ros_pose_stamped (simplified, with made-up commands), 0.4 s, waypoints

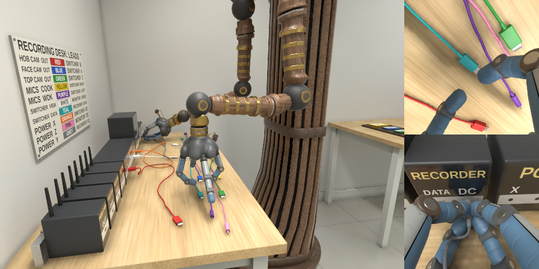R 685 -401 45, 91 -4 -42, -33 -69 -64, 6, tips 0 -14 177, 9 -1 181, 0 11 178, -18 0 179. L 434 396 54, 1 0 -100, -100 -8 -1, 28, tips 0 24 163, 146 0 158, 0 -24 163, -146 0 158. Base. Camera 535 1171 436, -14 -96 -25, -99 15 -3
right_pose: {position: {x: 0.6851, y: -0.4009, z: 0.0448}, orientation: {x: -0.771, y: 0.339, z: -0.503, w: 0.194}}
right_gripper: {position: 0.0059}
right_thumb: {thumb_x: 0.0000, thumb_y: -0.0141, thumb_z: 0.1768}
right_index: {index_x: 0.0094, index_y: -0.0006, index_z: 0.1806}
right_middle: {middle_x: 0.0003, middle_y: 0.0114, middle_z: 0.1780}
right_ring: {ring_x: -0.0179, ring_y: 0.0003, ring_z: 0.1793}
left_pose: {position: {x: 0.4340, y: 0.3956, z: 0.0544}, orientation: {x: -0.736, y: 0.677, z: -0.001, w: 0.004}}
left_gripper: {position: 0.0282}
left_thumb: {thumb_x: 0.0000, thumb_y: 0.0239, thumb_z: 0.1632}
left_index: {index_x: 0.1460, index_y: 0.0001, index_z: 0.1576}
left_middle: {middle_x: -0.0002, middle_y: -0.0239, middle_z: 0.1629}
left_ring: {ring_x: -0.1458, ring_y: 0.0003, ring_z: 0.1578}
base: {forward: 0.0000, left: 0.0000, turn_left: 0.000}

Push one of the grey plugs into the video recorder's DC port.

right_pose: {position: {x: 0.6872, y: -0.4007, z: 0.0437}, orientation: {x: -0.772, y: 0.340, z: -0.502, w: 0.193}}
right_gripper: {position: 0.0000}
right_thumb: {thumb_x: 0.0000, thumb_y: -0.0031, thumb_z: 0.1708}
right_index: {index_x: -0.0166, index_y: 0.0004, index_z: 0.1636}
right_middle: {middle_x: 0.0003, middle_y: -0.0086, middle_z: 0.1649}
right_ring: {ring_x: 0.0069, ring_y: -0.0003, ring_z: 0.1645}
left_pose: {position: {x: 0.4347, y: 0.3955, z: 0.0541}, orientation: {x: -0.736, y: 0.677, z: 0.000, w: 0.004}}
left_gripper: {position: 0.0281}
left_thumb: {thumb_x: 0.0000, thumb_y: 0.0239, thumb_z: 0.1633}
left_index: {index_x: 0.1463, index_y: 0.0001, index_z: 0.1578}
left_middle: {middle_x: -0.0002, middle_y: -0.0242, middle_z: 0.1631}
left_ring: {ring_x: -0.1456, ring_y: 0.0004, ring_z: 0.1580}
base: {forward: 0.0002, left: 0.0000, turn_left: 0.001}
